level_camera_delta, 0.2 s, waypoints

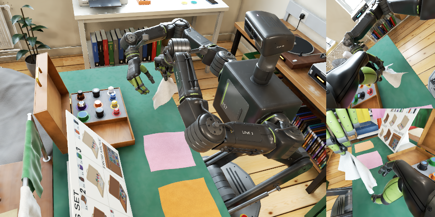R -5 738 908, 66 71 -24, -35 0 -94, 62, tips 15 8 125, 24 85 125, 6 85 126, -10 40 66, -21 39 60. L 68 638 847, 0 100 0, 30 0 -95, 0, tips 17 -60 117, 24 -64 124, 5 -39 119, -10 -43 56, -22 -42 51. Base. Camera 1635, 5 69 72, 100 -8 0

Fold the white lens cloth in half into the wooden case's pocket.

R502501500500502498501t500500500i500500500m500500500r500499499l500500500 L500500500500500500501t501489493i498512496m500502498r500500500l500500500 B500500500
